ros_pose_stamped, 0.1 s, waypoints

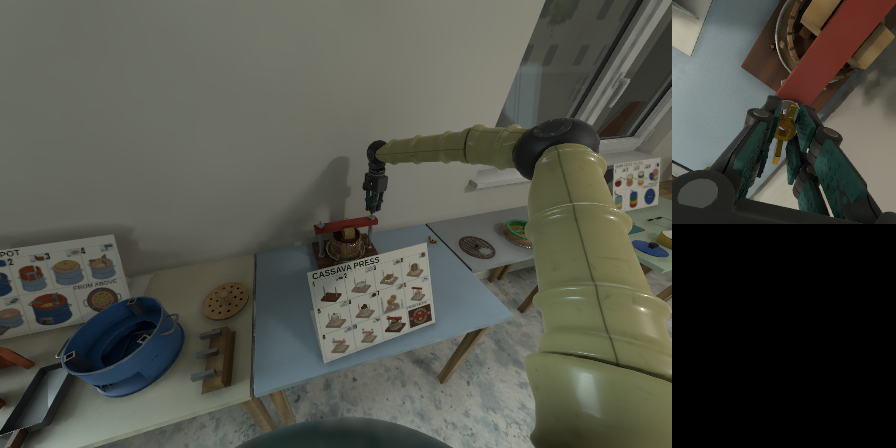R 911 -284 268, 0 -1 -100, 89 45 -1, 17. Base. Camera 137 -13 778, 79 -11 -60, -14 -99 0
pose: {position: {x: 0.9112, y: -0.2839, z: 0.2682}, orientation: {x: 0.526, y: 0.850, z: -0.007, w: 0.002}}
gripper: {position: 0.0169}
base: {forward: 0.0000, left: 0.0000, turn_left: 0.000}

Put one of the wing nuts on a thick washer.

pose: {position: {x: 0.9129, y: -0.2814, z: 0.2675}, orientation: {x: 0.526, y: 0.851, z: -0.006, w: 0.004}}
gripper: {position: 0.0000}
